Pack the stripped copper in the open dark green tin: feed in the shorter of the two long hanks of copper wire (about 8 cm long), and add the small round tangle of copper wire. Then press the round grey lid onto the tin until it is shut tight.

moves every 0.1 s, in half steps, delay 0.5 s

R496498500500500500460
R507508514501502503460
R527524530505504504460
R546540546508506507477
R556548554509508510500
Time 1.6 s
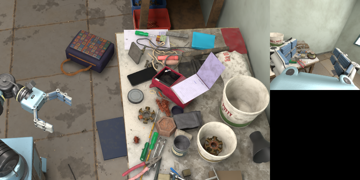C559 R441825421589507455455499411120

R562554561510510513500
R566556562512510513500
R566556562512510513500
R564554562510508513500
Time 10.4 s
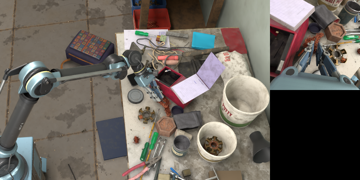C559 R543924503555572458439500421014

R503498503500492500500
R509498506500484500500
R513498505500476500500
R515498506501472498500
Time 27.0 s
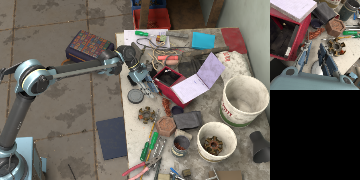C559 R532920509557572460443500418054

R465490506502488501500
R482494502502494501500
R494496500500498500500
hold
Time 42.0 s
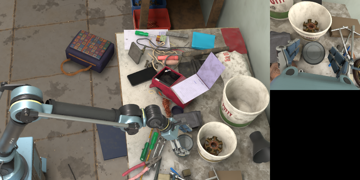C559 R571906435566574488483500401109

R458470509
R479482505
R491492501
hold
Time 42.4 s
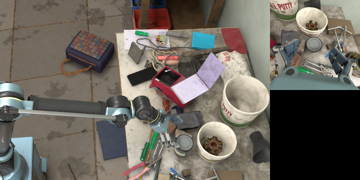C559 R556892437566574488483500401112

hold
hold
hold
hold
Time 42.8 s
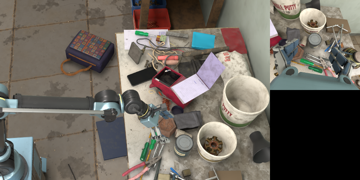C559 R549887439566574488483500401112

hold
hold
hold
hold
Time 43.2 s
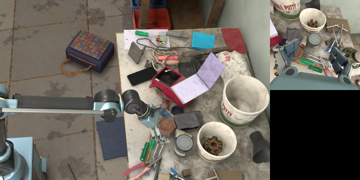C559 R549887439566574488483500401112

hold
hold
hold
hold
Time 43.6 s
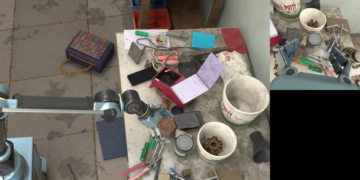C559 R549887439566574488483500401112

done
